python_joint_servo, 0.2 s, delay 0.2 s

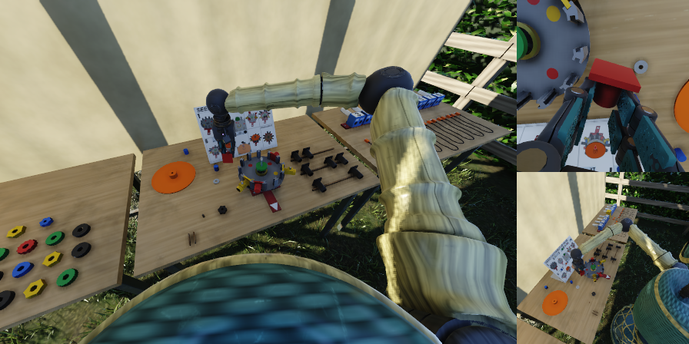R joints 103 19 76 99 97 79 -98, 719 91 985, 7 0 -100, 7 100 0, 26. Torso joints 646. Base. Head -4 48. Camera 129 -6 1493, 67 -4 -74, -6 -100 0
arm.servo_j([1.799, 0.337, 1.333, 1.722, 1.696, 1.371, -1.712])
arm.gripper.move(0.026)
torso.move(0.646)
base.move(0.000, 0.000, 0.000)
head.move(-0.064, 0.838)

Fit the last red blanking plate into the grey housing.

arm.servo_j([1.744, 0.415, 1.366, 1.683, 1.635, 1.305, -2.529])
arm.gripper.move(0.017)
